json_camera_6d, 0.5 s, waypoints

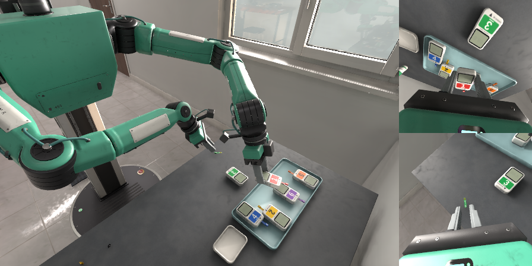R 47 53 806, 58 59 56, 11 63 -77, 20. L 198 130 639, 29 88 37, 49 -47 74, 44. Camera 589, -2 -78 -63
{"right": {"position": [0.047, 0.053, 0.806], "rotation": [0.808, -0.511, -0.295, 0.115, 0.626, -0.771], "gripper": 0.020}, "left": {"position": [0.198, 0.130, 0.639], "rotation": [-0.825, 0.030, 0.565, 0.487, -0.472, 0.735], "gripper": 0.044}}

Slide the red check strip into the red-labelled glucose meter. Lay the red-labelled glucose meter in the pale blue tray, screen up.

{"right": {"position": [0.047, 0.053, 0.806], "rotation": [0.807, -0.511, -0.295, 0.115, 0.627, -0.771], "gripper": 0.020}, "left": {"position": [0.204, 0.157, 0.650], "rotation": [-0.643, -0.106, 0.758, 0.709, -0.457, 0.537], "gripper": 0.030}}
